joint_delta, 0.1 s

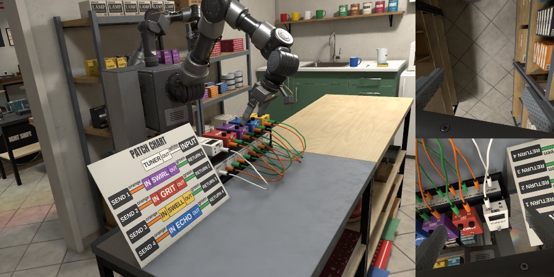R joints 2 147 -72 103 -41 74 -35, 83 -609 279, -16 52 -84, -96 -28 0, 110. L joints 148 18 -137 79 -84 56 130, 528 285 404, 0 0 -100, 0 100 0, 110. Torso joints 711. Base. Camera -679 -1401 576, 55 77 -31, 79 -60 -9

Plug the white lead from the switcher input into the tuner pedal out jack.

done
